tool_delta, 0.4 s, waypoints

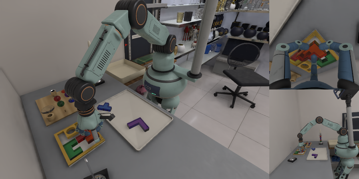R -188 495 358, -2 100 2, -48 1 -87, 31, tips 0 -23 132, 20 11 132, -21 12 133. Base. Camera 542, -1 57 82, 100 2 0

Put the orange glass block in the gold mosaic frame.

R501500501499499502486t500515490i478491485m522487482
